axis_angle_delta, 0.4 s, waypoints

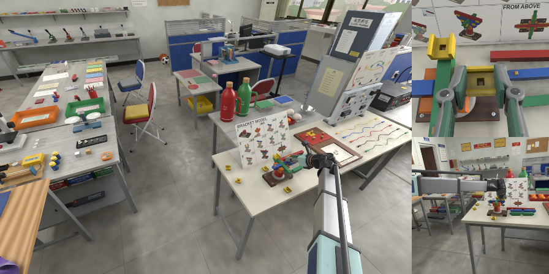R 928 70 156, 52 61 -60, 76 -65 0, 31. Base. Camera 33 206 926, 71 32 -63, 42 -91 0

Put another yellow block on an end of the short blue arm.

position: 0.0 0.0 -0.6; rotation: -0.84 0.01 -0.54 0.1; gripper: 0.0
base: 0.0 0.0 0.0
